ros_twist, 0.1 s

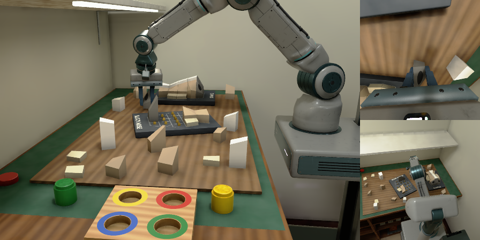R 648 -49 37, 8 -24 -97, 96 30 0, 26. Base. Camera 372 1103 334, 13 -95 -30, -99 -13 0

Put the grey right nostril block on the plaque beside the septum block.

twist: {linear: {x: -0.031, y: 0.091, z: 0.084}, angular: {x: -0.09, y: -0.18, z: 0.09}}
gripper: {position: 0.016}
cmd_vel: {linear: {x: 0.000, y: 0.000}, angular: {z: 0.00}}
